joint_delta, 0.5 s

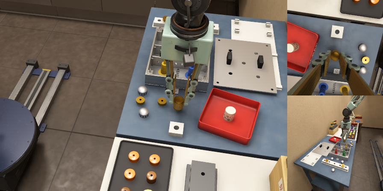R joints 9 57 84 0 38 -99, 918 -147 64, 0 0 -100, -100 0 0, 28. Torso joints 227. Camera 916 -806 782, -10 66 -74, 99 17 1

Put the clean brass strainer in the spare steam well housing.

R456466488500548543472
